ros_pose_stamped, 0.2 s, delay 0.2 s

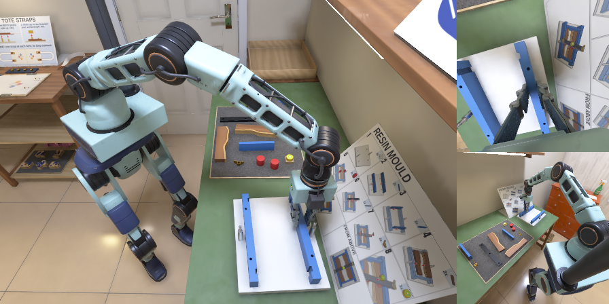R 657 168 69, 0 0 -100, 73 68 0, 20. Base. Camera 765 -234 709, -49 52 -70, 76 65 -4
pose: {position: {x: 0.6566, y: 0.1682, z: 0.0686}, orientation: {x: 0.400, y: 0.916, z: 0.000, w: 0.003}}
gripper: {position: 0.0201}
base: {forward: 0.0000, left: 0.0000, turn_left: 0.000}

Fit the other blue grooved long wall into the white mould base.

pose: {position: {x: 0.6566, y: 0.1682, z: 0.0686}, orientation: {x: 0.400, y: 0.916, z: 0.000, w: 0.004}}
gripper: {position: 0.0333}
